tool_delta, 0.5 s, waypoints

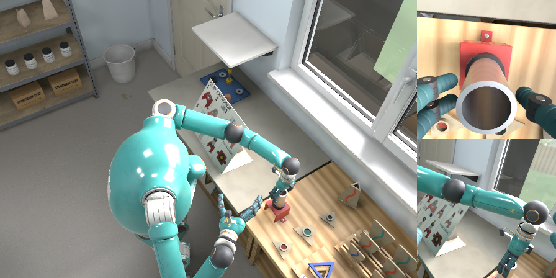R 125 1220 708, 30 7 95, 92 -29 -26, 126, tips 0 -75 146, 12 74 147, -12 74 147. L 342 1499 897, 0 100 4, 83 -2 56, 57, tips 0 38 145, 12 -36 147, -12 -36 146. Base. Camera 1665, 1 78 63, 100 -1 0

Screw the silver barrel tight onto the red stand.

R500500499 L501499500503496392492t500497500i500504500m500504500 B500500500
